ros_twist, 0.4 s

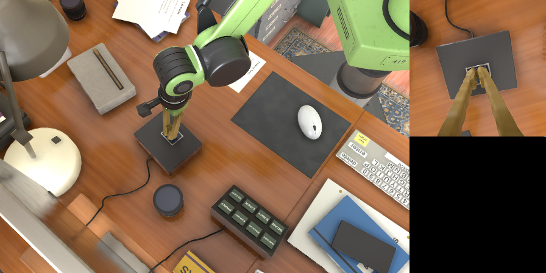R 254 -712 70, 9 -13 -99, -83 -56 0, 0. Camera 647 -685 987, -37 6 -93, 15 99 1

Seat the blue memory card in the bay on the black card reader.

twist: {linear: {x: -0.001, y: -0.001, z: -0.040}, angular: {x: 0.00, y: 0.00, z: 0.00}}
gripper: {position: 0.000}
